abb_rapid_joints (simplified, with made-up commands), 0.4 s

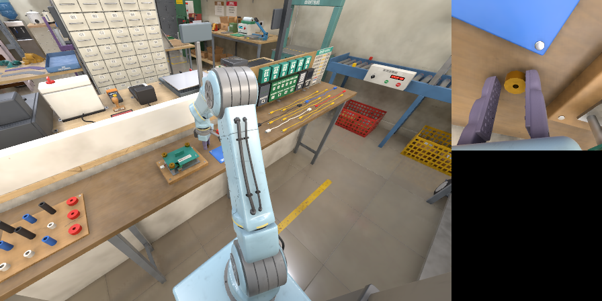R joints 21 31 7 100 -20 58 -67, 551 -143 15, 0 0 -100, -64 77 0, 28. Torso joints 367. Base. Camera 7 135 541, 60 -44 -67, -59 -81 0
MoveAbsJ [20.9,30.9,6.7,99.6,-20.4,58.3,-67.2], v10, fine, tool0;
g_MoveTo 28.4;
Set_torso [367.1];
Set_base [0.0,0.0,0.0];

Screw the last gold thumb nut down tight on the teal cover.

MoveAbsJ [20.8,30.8,6.6,99.8,-20.4,57.8,-66.9], v10, fine, tool0;
g_MoveTo 0.0;
